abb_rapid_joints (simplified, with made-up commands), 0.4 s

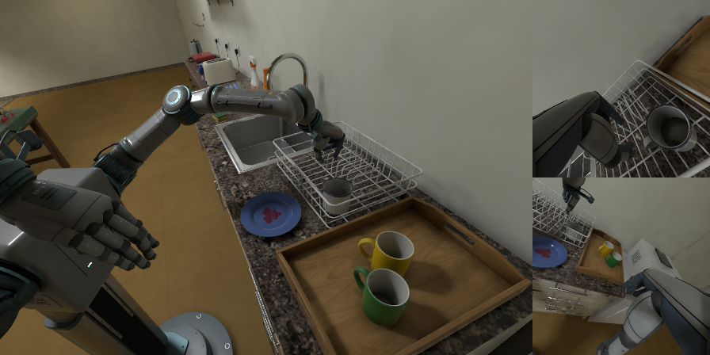R joints 156 59 83 123 74 117 -157, 353 -133 314, 0 1 -100, 100 4 0, 93, tips 15 -10 122, 21 103 119, 4 105 123, -13 105 119, -28 101 98. L joints 127 30 50 60 -63 -82 75, 709 299 176, -4 10 -99, -88 -47 -1, 16, tips 15 -23 122, 15 -72 123, 6 -36 86, -9 -31 78, -18 -32 70. Torso joints 765. Camera 633 -332 593, -15 78 -61, 99 11 -11
T_ROB_R: MoveAbsJ [155.7,59.3,82.7,123.2,73.5,117.1,-156.7], v10, fine, tool0;
T_ROB_R: g_MoveTo 93.1;
T_ROB_R: Set_thumb [14.8,-9.7,122.0];
T_ROB_R: Set_index [21.3,103.4,119.1];
T_ROB_R: Set_middle [3.9,105.1,122.9];
T_ROB_R: Set_ring [-12.5,105.4,119.5];
T_ROB_R: Set_little [-28.4,101.5,98.4];
T_ROB_L: MoveAbsJ [126.8,29.7,49.5,60.4,-62.7,-82.4,75.0], v10, fine, tool0;
T_ROB_L: g_MoveTo 16.1;
T_ROB_L: Set_thumb [14.9,-22.9,122.1];
T_ROB_L: Set_index [15.2,-71.8,122.9];
T_ROB_L: Set_middle [6.4,-36.3,86.5];
T_ROB_L: Set_ring [-9.0,-31.2,78.3];
T_ROB_L: Set_little [-18.1,-31.9,70.0];
Set_torso [765.0];

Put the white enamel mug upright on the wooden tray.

T_ROB_R: MoveAbsJ [155.7,59.3,82.7,123.1,73.5,117.1,-156.7], v10, fine, tool0;
T_ROB_L: MoveAbsJ [125.8,30.3,47.2,63.6,-65.1,-78.7,77.4], v80, fine, tool0;
T_ROB_L: g_MoveTo 14.9;
T_ROB_L: Set_thumb [15.0,-25.9,122.1];
T_ROB_L: Set_index [15.2,-69.4,122.9];
T_ROB_L: Set_middle [6.3,-36.3,86.6];
T_ROB_L: Set_ring [-9.1,-31.0,77.4];
T_ROB_L: Set_little [-17.7,-32.3,70.4];
